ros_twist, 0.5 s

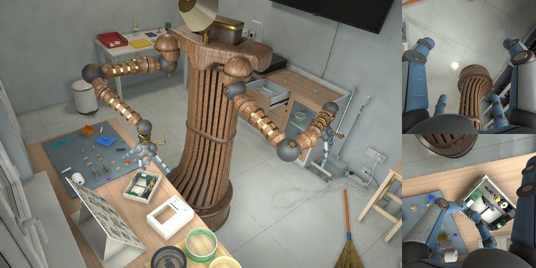R 503 -49 100, 2 -2 -100, 96 28 1, 21, tips 0 -21 179, 144 0 160, 0 20 179, -144 0 160. L -153 714 211, 0 -1 -100, 66 75 0, 195, tips 0 110 179, 110 0 179, 0 -110 179, -110 0 179. Base. Camera 1322 837 1279, -66 -42 -62, -58 82 6

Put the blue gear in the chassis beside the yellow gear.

right_twist: {linear: {x: -0.099, y: -0.208, z: -0.044}, angular: {x: -0.05, y: -0.03, z: 1.27}}
right_gripper: {position: 0.022}
right_thumb: {thumb_x: 0.000, thumb_y: 0.000, thumb_z: 0.000}
right_index: {index_x: 0.000, index_y: 0.000, index_z: 0.000}
right_middle: {middle_x: 0.000, middle_y: 0.000, middle_z: 0.000}
right_ring: {ring_x: 0.000, ring_y: 0.000, ring_z: 0.000}
left_twist: {linear: {x: 0.000, y: 0.000, z: 0.000}, angular: {x: 0.00, y: 0.00, z: 0.00}}
left_gripper: {position: 0.195}
left_thumb: {thumb_x: 0.000, thumb_y: 0.000, thumb_z: 0.000}
left_index: {index_x: 0.000, index_y: 0.000, index_z: 0.000}
left_middle: {middle_x: 0.000, middle_y: 0.000, middle_z: 0.000}
left_ring: {ring_x: 0.000, ring_y: 0.000, ring_z: 0.000}
cmd_vel: {linear: {x: 0.000, y: 0.000}, angular: {z: 0.000}}
